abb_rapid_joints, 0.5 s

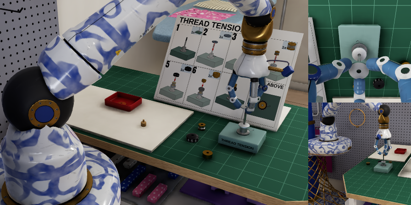R joints 36 48 26 74 -22 63 -158, 589 -207 114, 0 0 -100, -87 50 0, 26, tips 0 -22 146, 18 9 146, -18 10 146. Torso joints 444. Base. Camera -349 -438 551, 80 43 -42, 49 -87 2
MoveAbsJ [36.4,48.4,26.0,73.5,-21.7,62.6,-158.3], vmax, fine, tool0;
g_MoveTo 25.7;
Set_thumb [0.0,-21.7,146.1];
Set_index [17.9,9.3,145.8];
Set_middle [-18.1,10.1,146.2];
Set_torso [443.7];
Set_base [0.0,0.0,0.0];

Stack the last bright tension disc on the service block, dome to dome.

MoveAbsJ [36.3,49.9,25.6,73.9,-22.2,60.8,-158.2], vmax, fine, tool0;
g_MoveTo 10.2;
Set_thumb [0.0,-19.0,145.3];
Set_index [16.1,8.0,145.0];
Set_middle [-14.8,6.6,144.4];
Set_base [0.0,0.1,0.0];
